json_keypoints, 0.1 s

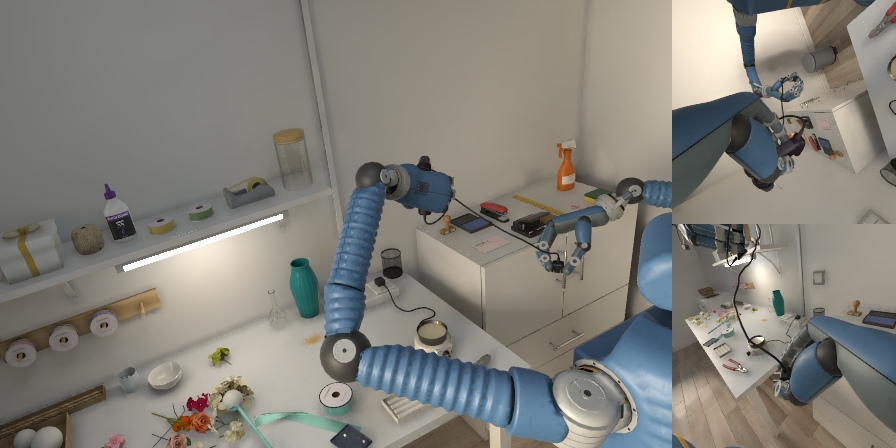R 500 -195 211, -27 59 -76, 87 48 6, 28, tips 27 47 198, 37 100 199, 7 103 199, -22 97 194. L 675 157 502, 80 -47 -37, 58 78 25, 25, tips 27 -50 197, 37 -103 200, 7 -97 200, -22 -91 193. Camera -440 898 1082, 84 -34 -43, -44 -89 -15
{"right": {"points": [533.1, -265.9, 301.5, 479.1, -206.3, 209.2, 521.2, -183.1, 212.1], "thumb": [27.4, 47.2, 197.8], "index": [37.2, 99.8, 199.3], "middle": [7.5, 102.7, 199.1], "ring": [-21.8, 96.5, 193.6]}, "left": {"points": [579.4, 214.2, 546.8, 688.2, 174.8, 507.9, 662.3, 139.9, 496.7], "thumb": [26.9, -49.5, 196.7], "index": [37.1, -103.3, 199.7], "middle": [7.2, -97.4, 200.1], "ring": [-22.0, -91.0, 192.7]}}

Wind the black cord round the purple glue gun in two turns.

{"right": {"points": [536.7, -328.1, 354.4, 493.8, -273.2, 255.3, 522.5, -256.5, 257.8], "thumb": [29.6, 83.8, 185.5], "index": [36.6, 78.5, 192.6], "middle": [7.5, 90.8, 195.4]}, "left": {"points": [605.7, 204.6, 505.7, 713.5, 167.0, 465.8, 697.7, 142.2, 458.2], "thumb": [30.0, -83.5, 184.6], "index": [36.7, -81.1, 192.2], "middle": [7.8, -83.9, 194.3], "ring": [-21.7, -88.4, 191.6]}}
